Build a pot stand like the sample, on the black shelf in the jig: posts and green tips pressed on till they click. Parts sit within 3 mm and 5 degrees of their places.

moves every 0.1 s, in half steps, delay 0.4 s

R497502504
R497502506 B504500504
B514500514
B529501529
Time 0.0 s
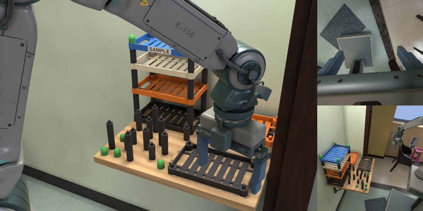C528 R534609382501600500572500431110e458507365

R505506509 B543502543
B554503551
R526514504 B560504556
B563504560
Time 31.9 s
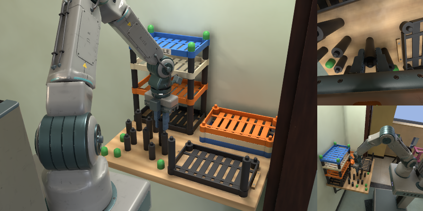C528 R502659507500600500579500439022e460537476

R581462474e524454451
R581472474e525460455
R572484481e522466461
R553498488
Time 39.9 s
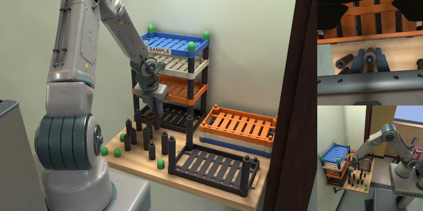C528 R499654530516594531588500453022e461533473

R588488443498538500500
R588490443498538500500
R588490443500536500500
R590490442500536498500
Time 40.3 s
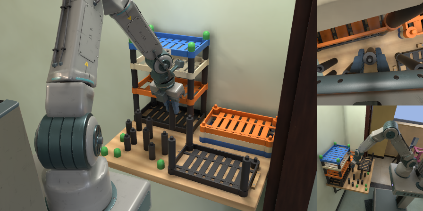C528 R515649519521594527579500438022e464530469

R588492441500538498500
R586494441500538500500e514482476
R587496439498536500500
R589498439498536500500
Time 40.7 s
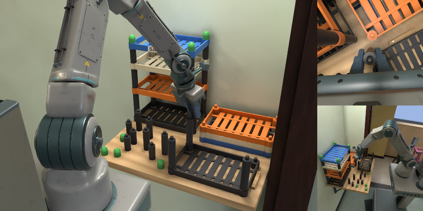C528 R533646506527594520559500419022e469530468

R589500439500538500500
R587500439500536500500
R582502440500530498500
R575506447500522498500
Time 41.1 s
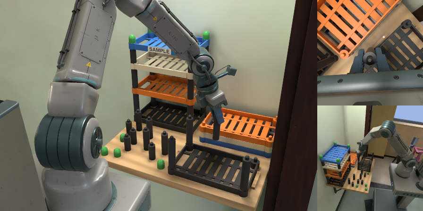C528 R551644493532594512535500406022e474533471

R559508461500512500500
R539510474500506500500
R520506489
R508504499
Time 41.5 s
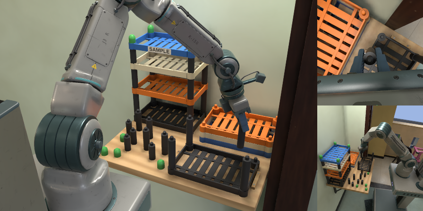C528 R569644480534594504511500401022e483539473

hold
hold
R504510503498500500500
R504518503496500499500
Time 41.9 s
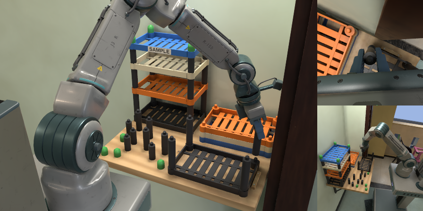C528 R578646473534594502504501400022e490541472

R504522503
R504524503
R504524503
R504524503
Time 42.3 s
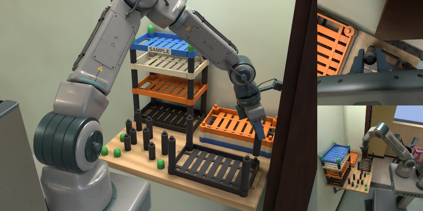C528 R578647473535594501504500400022e490542472

R503524505e505476479
R504526503
R505526505
R505530505
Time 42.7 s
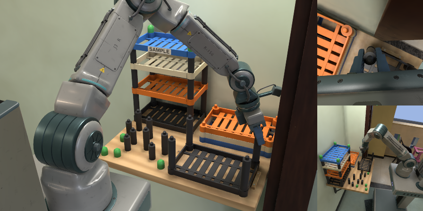C528 R578651473535594501504499400022e492544473

R505532505
R505530505
R503514505
R503500505
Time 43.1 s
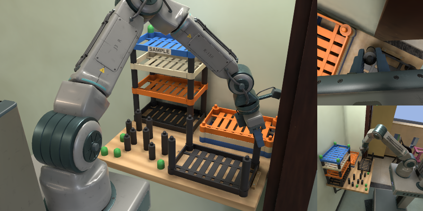C528 R578653473535594501505500400022e493546474

R503496505
hold
hold
hold
R502502502
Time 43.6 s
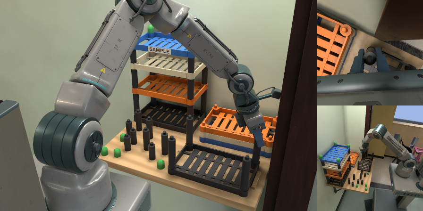C528 R578653473535594501505499400022e492545474

R502506502500500502513
hold
R502504502
hold
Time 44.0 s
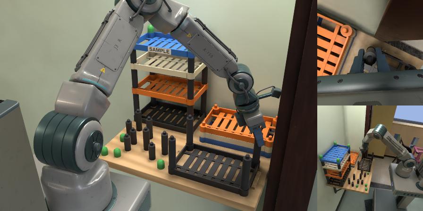C528 R578652473536593501505499400022e492545474

R502500502
R497488504
R493474503
R487460504
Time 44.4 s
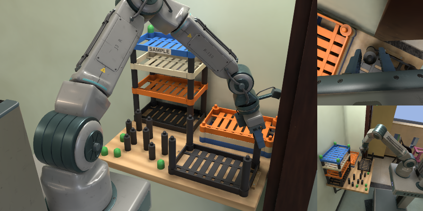C528 R578653473535594501505499400035e493545474

R483452503500502502500
R482454509499508506500
R483466518500516512486
R487480532501522516500
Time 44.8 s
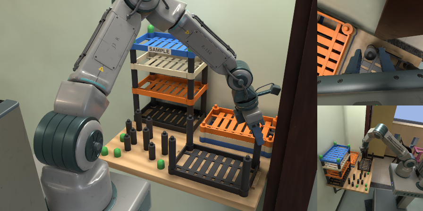C528 R577649473535594501505499400035e491543473

R486490546501526520500
R487498555502530523500
R488502561504532523500
R490498561507532521500
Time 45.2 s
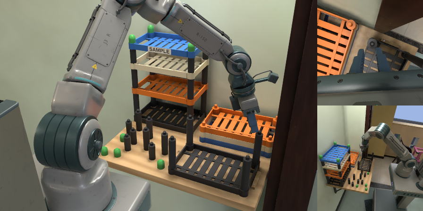C528 R572640475529596499497499400021e484540474

R490494561507530519500e501494494
R489488555507526517500
R490488547506522513500
R492492535505514509500
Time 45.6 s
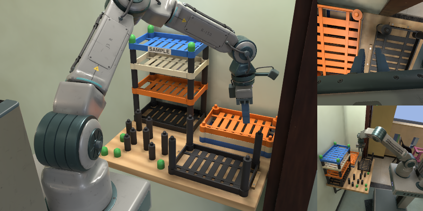C528 R569639486513599496475499403021e485547478

R496498526501506504500
R500500514
hold
hold
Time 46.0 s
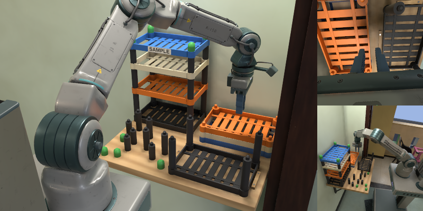C528 R566636496501600499458500409021e488552480

hold
R503502505
R503508505
R502520502
R502536500
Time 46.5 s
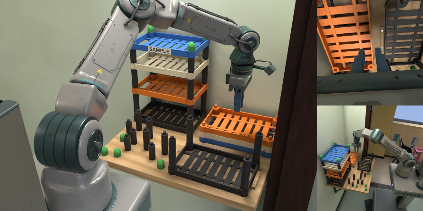C528 R565636498500600500457500410021e488552480

R502552500500502500500
R502564500
R502570500
R504570503e496498501
R503568505e496498501
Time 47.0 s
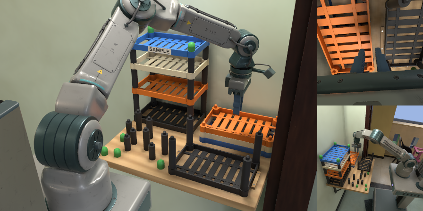C528 R564640498500600500457500410021e488554481

R503558505e496490497
R504542503e495482493
R504526503
R505514505
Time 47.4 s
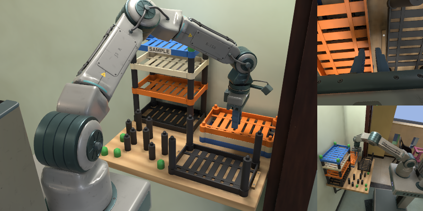C528 R564654497500600500456500410021e491560484

hold
hold
R504502503500500500479
hold
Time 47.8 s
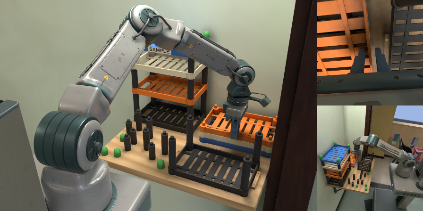C528 R564663498500600500456500410021e492565485

hold
hold
R504500503
R504486503
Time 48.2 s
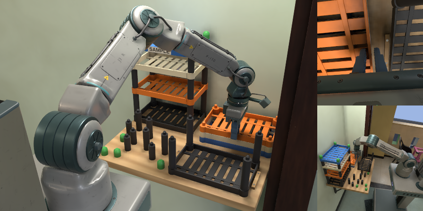C528 R564663498500600500456500410004e492565485

R504470503
R502448500
R497432495
R485418479
R474410459e444392457
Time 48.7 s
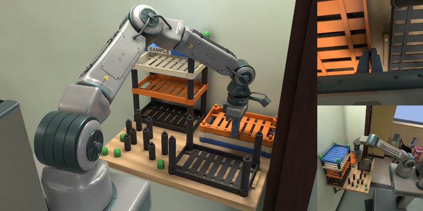C528 R564661497500600499456499410004e492565485

R462414443502502500500e438386447
R454426434e437386439
R448442423500502502500e436390431
R445454416e437398425
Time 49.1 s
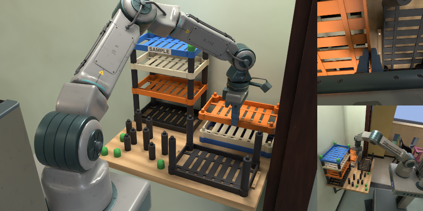C528 R561644492500600500456500410004e486551481

R441472412498502500500e438406421
R440490409498502498500e442412420
R443508416e454424422
R449522427e469438430
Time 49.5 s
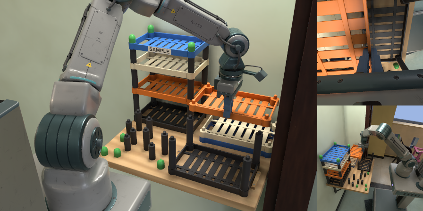C528 R551631478499600501455500411004e478538474

R466528448e483456445
R481526469500502500500e491466454
R494516487e492470460
Re490470462
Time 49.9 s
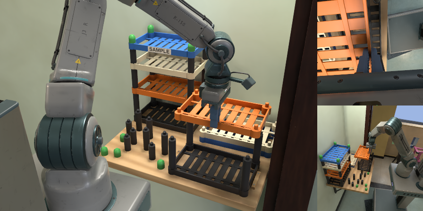C528 R537631458500600501454500411004e468525463

hold
hold
hold
hold
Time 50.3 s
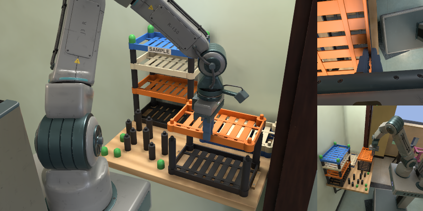C528 R534634453500600500454500411004e468524462

R506500503
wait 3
R504510501
R504520501502498498500
R506524503
R504522503
R504520503
R504518503
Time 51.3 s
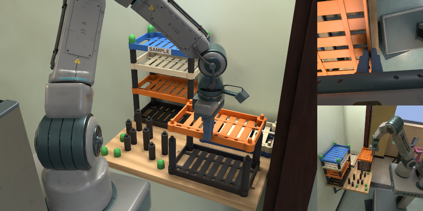C528 R534635453500600500454500411004e469524462

R504518503
R504516503
R504510501
hold
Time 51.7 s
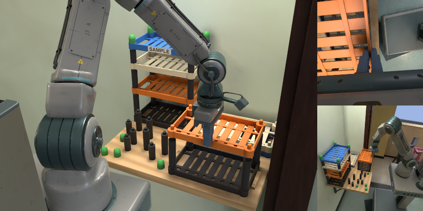C528 R535640453500600501454501411004e471526463

hold
hold
hold
R504502503500500500517
